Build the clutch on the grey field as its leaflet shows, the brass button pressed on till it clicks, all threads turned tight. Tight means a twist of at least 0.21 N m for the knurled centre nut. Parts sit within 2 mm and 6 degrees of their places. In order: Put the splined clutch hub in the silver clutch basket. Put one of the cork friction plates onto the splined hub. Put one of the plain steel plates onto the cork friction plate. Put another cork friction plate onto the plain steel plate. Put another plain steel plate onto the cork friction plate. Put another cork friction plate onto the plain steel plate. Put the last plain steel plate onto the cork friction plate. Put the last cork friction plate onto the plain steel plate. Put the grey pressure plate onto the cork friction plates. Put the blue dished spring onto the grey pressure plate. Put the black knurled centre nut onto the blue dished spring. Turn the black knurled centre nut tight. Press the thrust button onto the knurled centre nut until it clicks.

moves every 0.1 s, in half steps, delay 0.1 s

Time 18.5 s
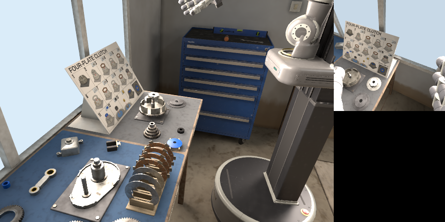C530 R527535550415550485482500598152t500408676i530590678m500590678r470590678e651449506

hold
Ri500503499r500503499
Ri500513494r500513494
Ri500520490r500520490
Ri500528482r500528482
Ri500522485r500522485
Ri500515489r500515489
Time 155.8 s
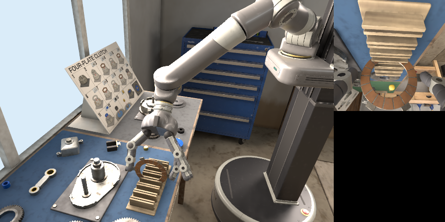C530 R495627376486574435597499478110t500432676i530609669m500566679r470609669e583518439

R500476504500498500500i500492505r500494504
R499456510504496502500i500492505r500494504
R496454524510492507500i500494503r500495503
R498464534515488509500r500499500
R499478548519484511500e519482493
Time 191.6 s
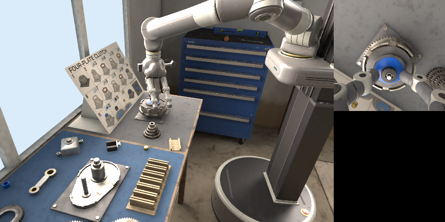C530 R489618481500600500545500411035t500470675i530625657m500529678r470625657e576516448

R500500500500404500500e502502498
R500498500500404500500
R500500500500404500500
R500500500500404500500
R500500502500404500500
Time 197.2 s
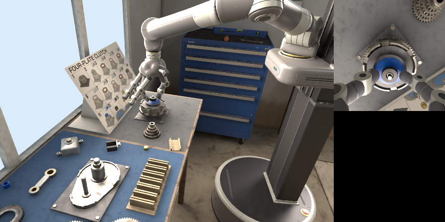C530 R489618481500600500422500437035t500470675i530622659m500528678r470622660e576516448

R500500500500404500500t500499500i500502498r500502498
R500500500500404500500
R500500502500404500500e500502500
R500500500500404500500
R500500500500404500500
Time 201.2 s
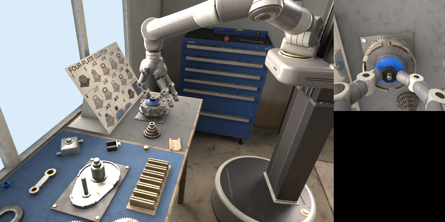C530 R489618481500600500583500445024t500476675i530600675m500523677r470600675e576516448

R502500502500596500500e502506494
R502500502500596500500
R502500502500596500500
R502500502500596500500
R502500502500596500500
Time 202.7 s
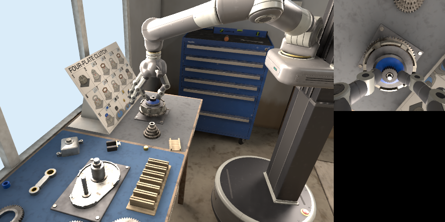C530 R489618481500600500404500474027t500475676i530600675m500524678r470599675e576517447

Rt500497500m500503500
Rm500502500
Rt500498500i500509494r500509494
R500498500500498498500t500498500i500515491m500501500r500515491
R500498500500486498500t500498500i500520487r500520487
R500500500500452500500i500514490r500514489
R500500500500420500500i500507494e500502498
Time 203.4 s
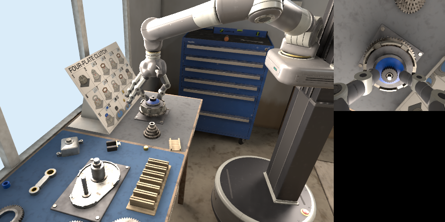C530 R489618481500600500405500469034t500470676i530614666m500528678r470614666e576517447

R500500500500406500500i500505496m500501500r500505496
R500500502500404500500i500505496r500504497
R500500502500404500500i500508493
R500500500500404500500i500505496r500505496e500500500
R500500500500404500500r500505496
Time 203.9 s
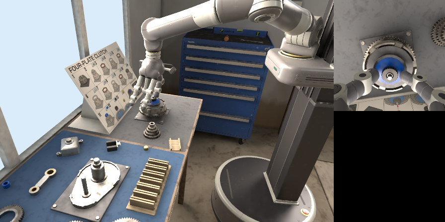C530 R489618481500600500470500404036t500470676i530623658m500529678r470620661e576517448

R500500500500404500500
R500498500500404500500e498502500
R500500500500404500500
R500500500500404500500
R500500500500404500500
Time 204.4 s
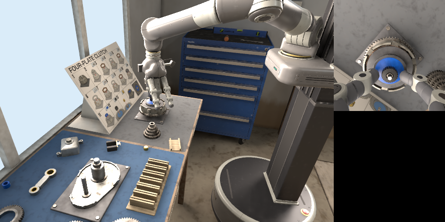C530 R489618481500600500551500414036t500470676i530624657m500529678r470624657e576516448

R500500500500404500500
R502500500500404500500e500500500
R500498500500404500500
R500500500500404500500
R500500500500404500500
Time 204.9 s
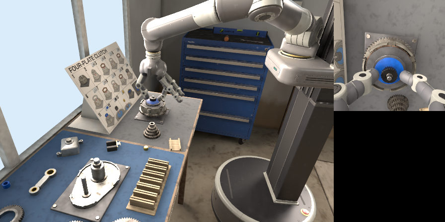C530 R489618481500600500600500499036t500470676i530624657m500529678r470625657e576515449

R500500502500404500500e500500500
R500498502498404500500
R500500500498404500500
R500498500500404500500
R502500500500404500500e502500498
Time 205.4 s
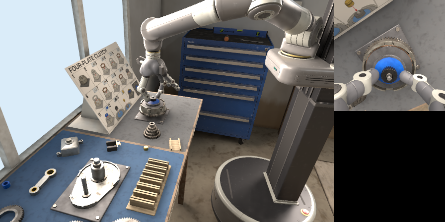C530 R489618481500600500560500580036t500470676i530624657m500529678r470625657e575514450

R502500500500404500500
R500500500500404500500t500503500m500497500
R500500500500404500500t500505500m500496500
R500500500500406500500m500496500
R500500500500436500500t500504500m500496500
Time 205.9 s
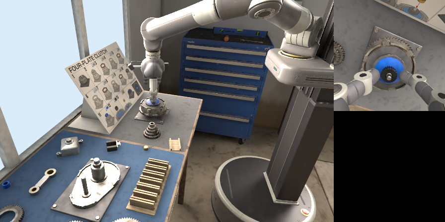C530 R489618481501600500471500596030t500472676i530624657m500526678r470625657e575513450

Rt500501500m500496500
R502500502500528500500t500499500m500496500
R502500502500572500500t500504499i500499501m500496499r500499501e502506494
R500500500500592500500t500508497i500495504m500490496r500495504
R500500500500596500500t500513496i500493506m500484494r500493506
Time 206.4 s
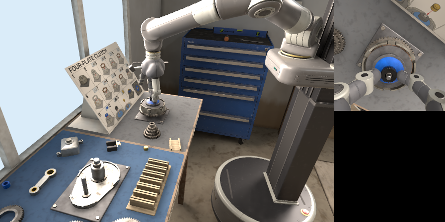C530 R489618481501600500487500599026t500473676i530624657m500523678r470624657e575514450

R500500500500596502500i500493506r500493506
R500498500500596502500i500492506r500492506
R498498500500596500500i500492506r500492506
R498500502500596498500i500492506r500492506e498512496
R500500502500596500500i500492505m500484494r500492505
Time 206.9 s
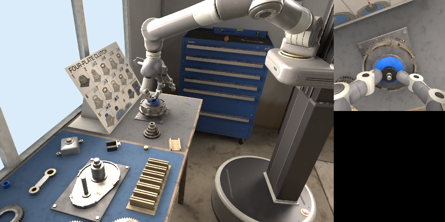C530 R489618481500600500565500576024t500475675i530614666m500522677r470614666e576514449

R500498502500596500500i500492505r500492505
R500498502500596500500
R500500502500596500500i500494503r500494504
R500498502500596500500
R500498502500596500500
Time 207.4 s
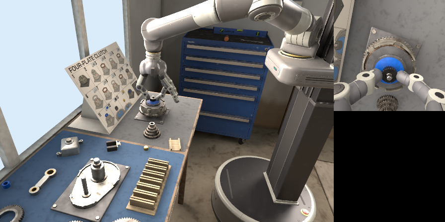C530 R489618481500600500600500493024t500475675i530604672m500522677r470604672e576516448

R500500502500596500500i500496502r500500499
R500500502500596500500i500496502e500508496
R500498502500596500500i500496502r500501499
R500498502500596498500i500497501r500496502
R502500502500596498500
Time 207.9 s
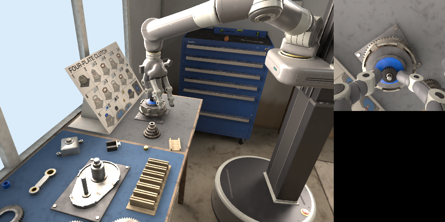C530 R489618481500600500555500416024t500476675i530597675m500523677r470602673e576516448

R502500500500596500500
R502498500500596500500
R500500500500596500500i500499500r500498501
R500500500500596500500e498508496
R502498500500596500500
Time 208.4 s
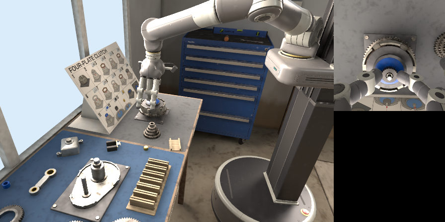C530 R489618481500600500457500410024t500476675i530595676m500523677r470597676e576517447

R500500500500596500500
R500500500500596500500
R500498500500580500500t500506498m500490497
R500498500500544500500t500501500m500498500
R500500500500516500500t500499500m500501500
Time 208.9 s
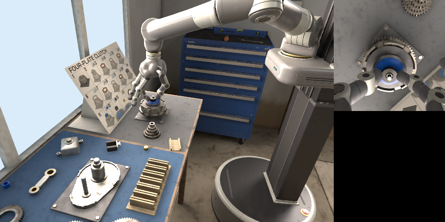C530 R489618481500600500406500467024t500475675i530594676m500523677r470596676e576517447

Rt500498500m500503500
R500500500t500497500m500503500
Rt500497500m500503500
Ri500502499r500502499
R500500500500498500500t500498500i500513493r500513493
R500500500500496500500i500517491m500501500r500517490
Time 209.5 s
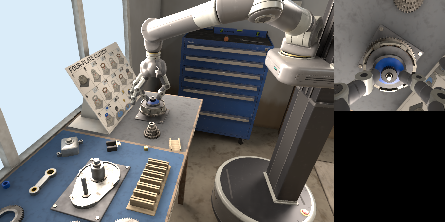C530 R489618481500600500404500474033t500471676i530595676m500527678r470597676e576517447

R500498502500482500500i500521487m500501500r500516490
R502498502500444500500t500499500i500517489r500514490e500504498
R502500500500414500500i500513490r500513490
R500500498500406500500i500508494
R498500500500404500500
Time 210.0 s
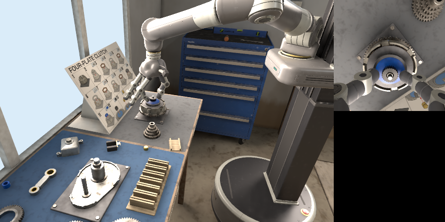C530 R489618481500600500427500432035t500470676i530621660m500528678r470621660e576517447

R500500502500404500500i500502498r500502498
R500500502500404500500
R500500500500404500500r500501499e500504498
R500500500500404500500
R502500500500404500500i500503497
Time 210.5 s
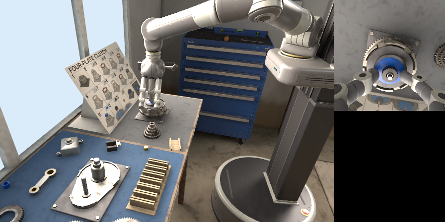C530 R489618481500600500511500401035t500470676i530620661m500528678r470624657e576517448

R500498500500404500500i500503497
R500500500500404500500i500503497
R500500500500404500500i500503497
R500500500500404500500i500503497e500502498
R500500500500404500500i500503497
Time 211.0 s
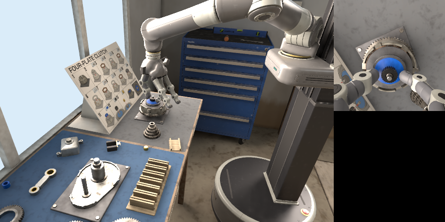C530 R489618481500600500586500450035t500470676i530618663m500528678r470625657e576516448

R500500500500404500500i500503497
R500500500500404500500i500504496
R502500502500404500500
R502500502500404500500i500506495e502500498
R500498500498404500500
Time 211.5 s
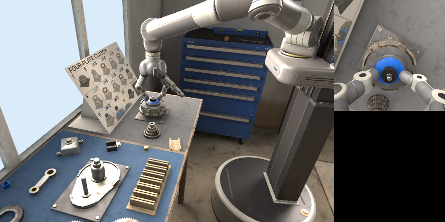C530 R489618481501600500592499539035t500470676i530615665m500528678r470625657e576515449

R500498500498404500500
R500498500500404502500i500505496
R500500500500404502500i500505496
R500500500500404500500i500505496e500500500
R500500502500404500500t500505500i500505496m500495500
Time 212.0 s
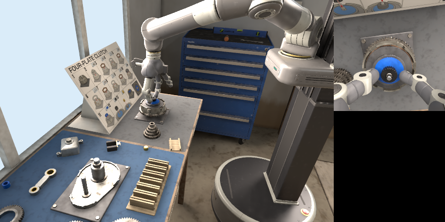C530 R489618481500600500532500595035t500470676i530620661m500528678r470625657e576514449

R500500500500404500500
R502500500500410500500t500505500m500495500
R500500500500444500500t500505500m500495500
R500500500500486500500t500502499m500497499
R500500500500536500500t500506498i500499501m500491497r500495504
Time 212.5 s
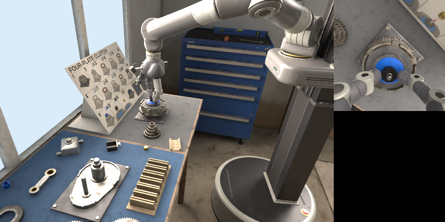C530 R489618481500600500454500589026t500474676i530623659m500523678r470625657e575513450

R500500500500578500500t500510496i500495504m500484494r500493506
R500500500500594500500t500511496i500491507m500483494r500493506e500510494
R500500500500596500500t500512496i500491507m500483494r500492506
R500500500500596500500i500492506r500492506
R500498500500596500500i500492505r500492506
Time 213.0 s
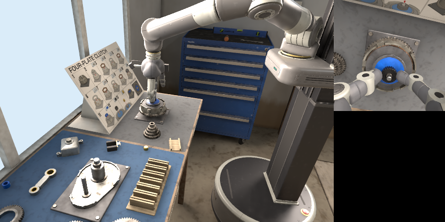C530 R489618481500600500527500596024t500475675i530614666m500522678r470616664e576515449

R500498502500596500500i500492505r500492505
R500500502500596500500i500492505r500492505
R500500502500596500500i500492505r500492505
R500500500500596500500r500492505e500508494
R500500500500596500500
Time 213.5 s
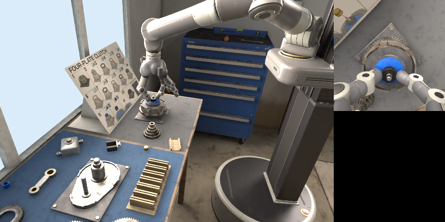C530 R489618481500600500590500544024t500475675i530604672m500522678r470605671e576515449

R500498502500596500500
R500500502500596500500
R500500502500596500500
R500498500500596498500
R500500502500596498500e500508498
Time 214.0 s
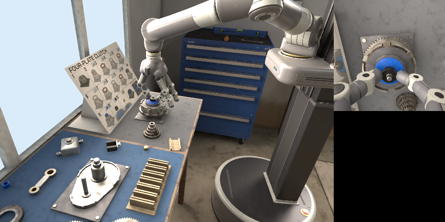C530 R489618481500600500584500446024t500475675i530600675m500522678r470599675e576516448

R500500502500596500500
R500498500500596500500
R500500502500596500500
R500500502500596500500
R500500500500596500500
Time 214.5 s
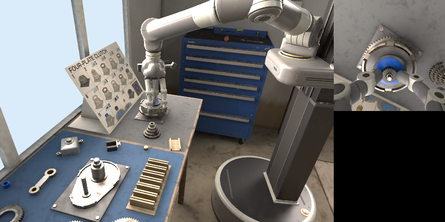C530 R489619481500600500508500400024t500476675i530600675m500522678r470599675e576517448

R500500500500596500500
R500500500500596500500e500506496
R500500500500596500500
R500500500500596498500
R500500502500598500500
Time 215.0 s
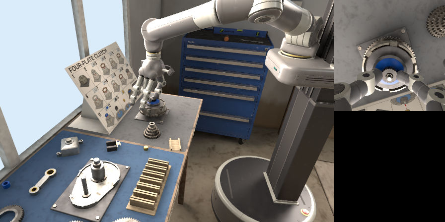C530 R489619481500600500431500427023t500476675i530600675m500522678r470599675e576517447

R500500502500576500500t500505498m500491497
R500498500500538500500t500501500m500499500
Rt500498500m500501500
Rt500497500m500503500
R500500500500500500500t500496500m500504500
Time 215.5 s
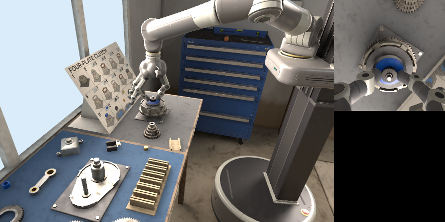C530 R489618481500600500404500473028t500473676i530600675m500524678r470599675e576517448

hold
Ri500506497m500503500r500506497
R502500500500498500500i500514491r500514491
R500500502500496500500t500499500r500513491
R500500502500474500500t500499500i500510493r500511492
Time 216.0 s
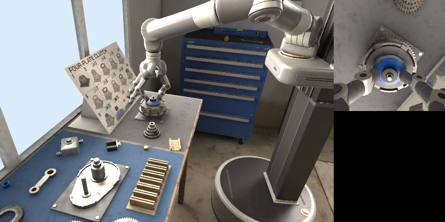C530 R489619481500600500404500473034t500470676i530608670m500528678r470607670e576517448

R500500500500436500500i500511491r500513490e500506496
R500500500500412500500i500511491r500512491
R500500500500406500500
R500500500500404500500
R500498500500404500500i500502498r500501499
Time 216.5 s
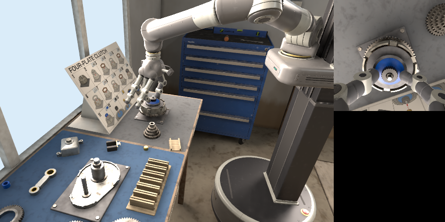C530 R489619481500600500452500413035t500470676i530624658m500528678r470624657e576517448

R500498500500404500500
R500500500500404500500e500504498
R502502502500404500500r500502498
R502500500500404500500
R500498500500404500500
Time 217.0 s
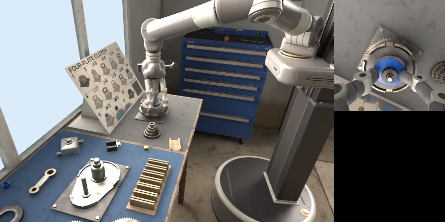C530 R489618481500600500541500409035t500470676i530625657m500528678r470623659e576517448

R500500500500404500500
R500502500500404500500
R500500500500404500500e500502498
R500498502500404500500
R500500500500404500500
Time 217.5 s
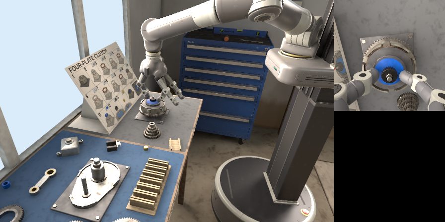C530 R489618481500600500598500479035t500470676i530625657m500528678r470623659e576516448

R500500500500404500500
R500500500500404500500
R500500500498404500500e500502500
R500498500498404500500
R500500502500404500500
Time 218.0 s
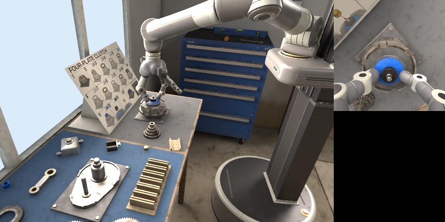C530 R489619481501600500581500559035t500470676i530625657m500528678r470623659e575516449

R500500502500404502500
R500500500500404502500
R502498500500404500500
R502498500500404500500t500507500m500493500r500502498
R500500500500404500500t500502499m500497499e500500500
